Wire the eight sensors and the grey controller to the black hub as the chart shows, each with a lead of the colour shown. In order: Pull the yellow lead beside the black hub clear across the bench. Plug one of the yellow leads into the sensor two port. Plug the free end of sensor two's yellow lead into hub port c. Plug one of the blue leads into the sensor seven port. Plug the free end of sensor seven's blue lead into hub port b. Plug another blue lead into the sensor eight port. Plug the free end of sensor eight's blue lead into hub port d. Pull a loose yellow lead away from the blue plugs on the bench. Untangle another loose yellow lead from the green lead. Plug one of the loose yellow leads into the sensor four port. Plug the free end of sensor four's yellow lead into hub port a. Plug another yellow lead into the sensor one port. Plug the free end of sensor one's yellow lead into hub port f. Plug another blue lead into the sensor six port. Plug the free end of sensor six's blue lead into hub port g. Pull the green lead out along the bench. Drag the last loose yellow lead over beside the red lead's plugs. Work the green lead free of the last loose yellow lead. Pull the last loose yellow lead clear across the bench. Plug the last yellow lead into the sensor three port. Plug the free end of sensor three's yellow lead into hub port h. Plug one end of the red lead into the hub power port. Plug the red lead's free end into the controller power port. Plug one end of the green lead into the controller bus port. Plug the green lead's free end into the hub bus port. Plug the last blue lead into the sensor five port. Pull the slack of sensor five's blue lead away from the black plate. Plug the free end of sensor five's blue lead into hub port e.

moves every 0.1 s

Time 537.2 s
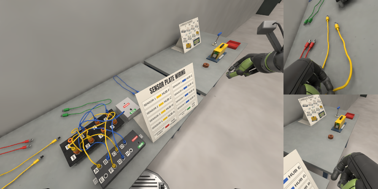C548 R588568344464588531565500576011t518529607i517566608m507544574r490540566l479539559e622579265 L329649246500600500459500409000t517460607i519446608m507455563r490458556l478458551e383586199 E500548

L519496476501489500500e531517473
L519498477500489500500e532519479
L519499477500490500500e531514480
L519499478500490499500e531514483
L519499477500489499500e531515486
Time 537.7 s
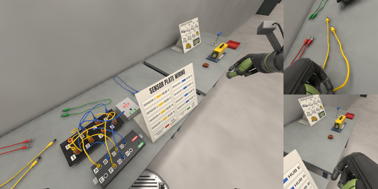C548 R588568344464588531565500576011t518529607i517566608m507544574r490540566l479539559e622579265 L339648233500600501479500402000t517460607i519446608m507455562r490457556l478458551e400594187 E500548

L519499477500489500500
L519500477500490500500
L519499477500490500500
L518499477500489500500e531510493
L518500477500489499500e531512497
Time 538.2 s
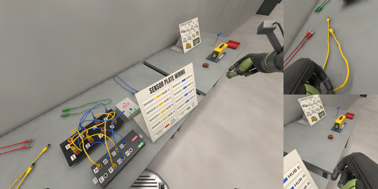C548 R588568344464588531565500576011t518529607i517566608m507544574r490540566l479539559e622579266 L349648220499600501499501400000t517460607i519446608m507455562r490457556l478458551e417599180 E500548

L519500478500490499500e530507495
L519500477499490500500
L518501477499489500500
L518503477500490500500
L514506482500492500500
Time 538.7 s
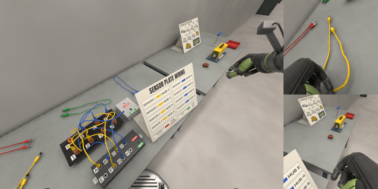C548 R588568344464588531565500576011t518529607i517566608m507544574r490540566l479539559e621579266 L359649207499600500519500402000t517460607i519446608m507455562r490457556l478458551e434601176 E500548

L508510491500495499500
L502509497
L500505500
hold
hold
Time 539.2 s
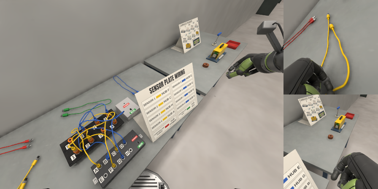C548 R588568344464588531565500576011t518529607i517566608m507544574r490540566l479539559e622579266 L362652204500600500524500403000t517460607i519446608m507455562r490457556l478458551e437602177 E500548

hold
hold
hold
L498500502
hold
hold
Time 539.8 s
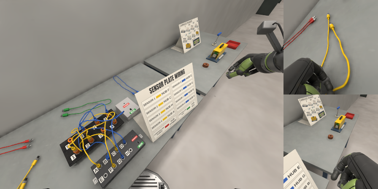C548 R588568344464588531565500576011t518529607i517566608m507544574r490540566l479539559e621579266 L361652204500600500523500403000t517460607i519446608m507455562r490457556l478458551e437602177 E500548

hold
Lt501494496i501505496m500500501
Lt500502498i500498498m500501505r500501502l500500502
Lt500509500i499490500m500501507r500502507l501503505
Lt500513500i498488500m500501509r500502509l500502504
Li499490501r500501506l500501503
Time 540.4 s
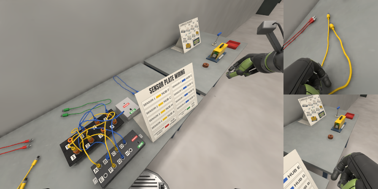C548 R588568344464588531565500576011t518529607i517566608m507544574r490540566l479539559e621579266 L361652204500600500523500403008t517470606i518436608m507457571r490460564l478461556e437602177 E500548

Lt500505500m499500504l500500502
Lr500500502
Lm500500501r500500501l500500502
hold
Ll500500502
Ll501500501
Ll501500501
hold
L500491501
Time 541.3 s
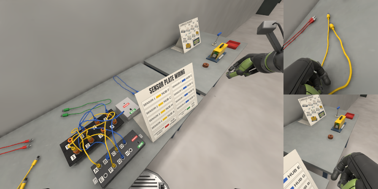C548 R588568344464588531565500576011t518529607i517566608m507544574r490540566l479539559e621579266 L361652204500600500523500403013t517473606i518433608m506457574r490460566l479461559e437602177 E500548

L500477501
L501464504e499499499
L504455510500500497500e495505504
L509455520500501494500e490504504
L513459530501501491500e487498500
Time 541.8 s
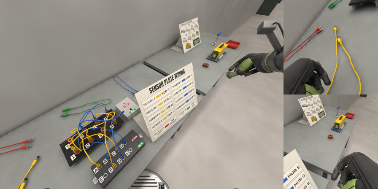C548 R588568344464588531565500576011t518529607i517566608m507544574r490540566l479539559e621579266 L364633208504600500523499403013t517473606i518433608m506457574r490460566l479461559e435601177 E500548

L516464536501501488500e485494498
L517467538501501487500
L518469539501501487500
L519470540501501487500
L519472541501501488500
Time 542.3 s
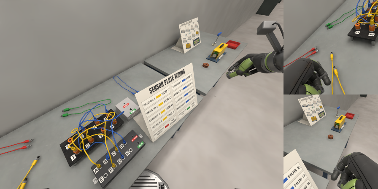C548 R588568344464588531565500576011t518529607i517566608m507544574r490540566l479539559e621579266 L374615229526597501520496402013t517473606i518433608m506457574r490460566l479461559e425598176 E500548

L520476543501501489500
L522480545500501489500
L523485547499501490500
L523491548499501492500
L523496549498501493500
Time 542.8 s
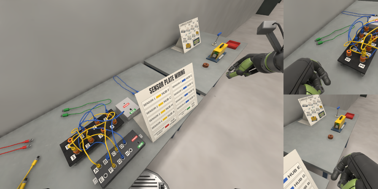C548 R588568344464588531565500576011t518529607i517566608m507544574r490540566l479539559e621579265 L387605253543590499517491402013t517473606i518433608m506457574r490460566l479461559e411597181 E500548

L524499549498501495500
L524500548498500496500
L524500548499499496500
L524500549499499497500
L525500549499498499500
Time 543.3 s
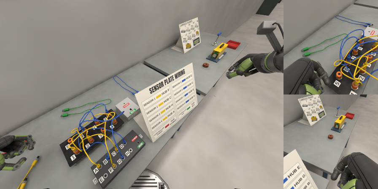C548 R588568344464588531565500576011t518529607i517566608m507544574r490540566l479539559e622579265 L401605279551586495515485402013t517473606i518433608m506457574r490460566l479461559e395597194 E500548

L525500548500497500500
L524500548500496501500
L524500548500496502500
L525499548501495502500
L525499548502494502500
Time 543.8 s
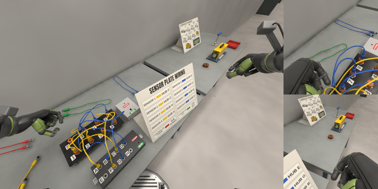C548 R588568344464588531565500576011t518529607i517566608m507544574r490540566l479539559e622579265 L416605305550587496521484404013t517473606i518433608m506457574r490460566l479461559e377590216 E500548

L523499545503494502500
L520499540504494502500
L519499536504494502500e484470540
L516499531504494501500e490475536
L512499527504494501500e500498531
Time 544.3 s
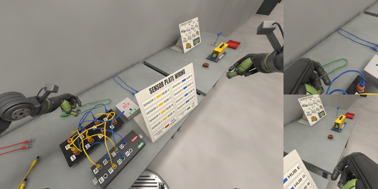C548 R588568344464588531565500576011t518529607i517566608m507544574r490540566l479539559e622579265 L427605326547588505531489406013t517473606i518433608m506457574r490460566l479461559e367574239 E500548

L511499526504495501500e511527529
L515499528504495501500e521542534
L520500535505494502500e529543543
L523499541506493503500
L520499535505493503500
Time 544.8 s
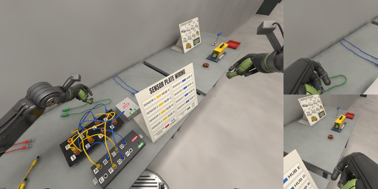C548 R588568344464588531565500576011t518529607i517566608m507544574r490540566l479539559e622579265 L436605345544588516541497409013t517473606i518433608m506457574r490460566l479461559e379592260 E500548

L514498524503495502500
L507498511
hold
hold
hold
